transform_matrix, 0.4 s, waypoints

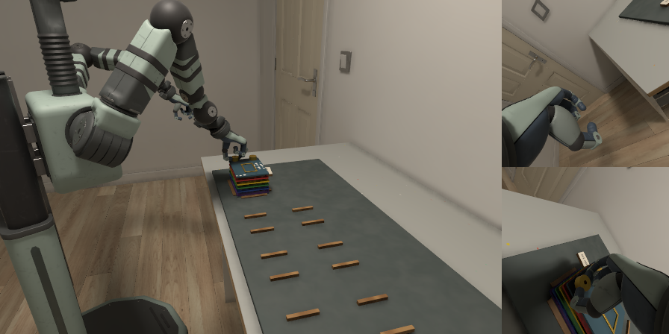R 475 -124 83, 0 0 -100, 99 -15 0, 10, tips 14 23 90, 15 55 91, 5 37 53, -9 34 49. L 501 279 136, 0 0 -100, -99 17 0, 15, tips 14 -20 91, 14 -59 92, 5 -36 62, -8 -34 55. Base. Camera -69 -931 469, 55 74 -39, 79 -61 -2
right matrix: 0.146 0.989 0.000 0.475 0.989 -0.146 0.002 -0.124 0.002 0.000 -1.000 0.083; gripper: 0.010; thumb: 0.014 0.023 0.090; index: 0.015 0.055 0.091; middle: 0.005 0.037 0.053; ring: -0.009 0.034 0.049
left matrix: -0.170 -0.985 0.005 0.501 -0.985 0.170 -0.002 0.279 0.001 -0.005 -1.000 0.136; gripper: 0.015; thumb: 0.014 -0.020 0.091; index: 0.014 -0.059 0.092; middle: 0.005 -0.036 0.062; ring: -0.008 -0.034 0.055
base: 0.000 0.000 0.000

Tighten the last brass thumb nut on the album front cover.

right matrix: 0.880 0.475 0.001 0.476 0.475 -0.880 0.003 -0.123 0.002 -0.003 -1.000 0.082; gripper: 0.000; thumb: 0.015 0.027 0.088; index: 0.016 0.049 0.089; ring: -0.008 0.035 0.047
